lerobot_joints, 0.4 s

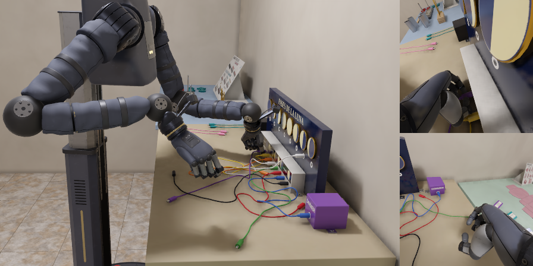R joints -43 42 11 141 8 -63 79, 334 -330 139, 22 26 -94, 77 -64 0, 10, tips 17 29 107, 18 65 107, 7 43 74, -10 40 66, -21 39 59. L joints 18 8 -29 82 -17 -101 136, 521 215 10, 36 -6 -93, 25 -96 15, 0, tips 16 -36 105, 19 -56 107, 7 -45 63, -10 -43 56, -22 -42 51. Torso joints 825. Base. Camera 374 -1307 558, -6 95 -30, 100 7 2
{"right_j1.pos": -43.0, "right_j2.pos": 41.6, "right_j3.pos": 10.6, "right_j4.pos": 141.1, "right_j5.pos": 7.9, "right_j6.pos": -63.1, "right_j7.pos": 78.6, "right_grip.pos": 10, "right_thumb_x.pos": 17.2, "right_thumb_y.pos": 29.2, "right_thumb_z.pos": 106.6, "right_index_x.pos": 17.5, "right_index_y.pos": 64.8, "right_index_z.pos": 107.5, "right_middle_x.pos": 6.7, "right_middle_y.pos": 43.5, "right_middle_z.pos": 73.8, "right_ring_x.pos": -9.7, "right_ring_y.pos": 40.4, "right_ring_z.pos": 66.1, "right_little_x.pos": -21.0, "right_little_y.pos": 39.3, "right_little_z.pos": 59.1, "left_j1.pos": 18.0, "left_j2.pos": 7.8, "left_j3.pos": -29.2, "left_j4.pos": 82.1, "left_j5.pos": -17.5, "left_j6.pos": -100.9, "left_j7.pos": 135.5, "left_grip.pos": 0, "left_thumb_x.pos": 16.2, "left_thumb_y.pos": -35.9, "left_thumb_z.pos": 105.2, "left_index_x.pos": 18.6, "left_index_y.pos": -56.1, "left_index_z.pos": 107.3, "left_middle_x.pos": 6.7, "left_middle_y.pos": -45.1, "left_middle_z.pos": 62.9, "left_ring_x.pos": -10.4, "left_ring_y.pos": -42.6, "left_ring_z.pos": 55.8, "left_little_x.pos": -22.0, "left_little_y.pos": -41.6, "left_little_z.pos": 50.7, "t1.pos": 825.0, "forward.pos": 0.0, "left.pos": 0.0, "turn_left.pos": 0.0}

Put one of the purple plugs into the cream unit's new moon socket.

{"right_j1.pos": -42.0, "right_j2.pos": 41.8, "right_j3.pos": 10.0, "right_j4.pos": 140.7, "right_j5.pos": 8.1, "right_j6.pos": -63.6, "right_j7.pos": 78.6, "right_grip.pos": 10, "right_thumb_x.pos": 16.6, "right_thumb_y.pos": 29.3, "right_thumb_z.pos": 106.6, "right_index_x.pos": 17.6, "right_index_y.pos": 64.6, "right_index_z.pos": 107.4, "right_middle_x.pos": 6.6, "right_middle_y.pos": 43.1, "right_middle_z.pos": 73.5, "right_ring_x.pos": -9.7, "right_ring_y.pos": 40.4, "right_ring_z.pos": 66.3, "right_little_x.pos": -21.4, "right_little_y.pos": 39.3, "right_little_z.pos": 58.5, "left_j1.pos": 21.6, "left_j2.pos": 6.1, "left_j3.pos": -27.8, "left_j4.pos": 76.3, "left_j5.pos": -17.3, "left_j6.pos": -100.0, "left_j7.pos": 136.1, "left_grip.pos": 0, "left_thumb_x.pos": 21.3, "left_thumb_y.pos": -58.9, "left_thumb_z.pos": 89.9, "left_index_x.pos": 24.7, "left_index_y.pos": -33.0, "left_index_z.pos": 89.3, "left_middle_x.pos": 6.7, "left_middle_y.pos": -44.5, "left_middle_z.pos": 62.8, "left_ring_x.pos": -10.6, "left_ring_y.pos": -42.8, "left_ring_z.pos": 55.5, "left_little_x.pos": -21.3, "left_little_y.pos": -40.7, "left_little_z.pos": 51.4, "t1.pos": 824.9, "forward.pos": 0.2, "left.pos": 0.0, "turn_left.pos": 0.0}
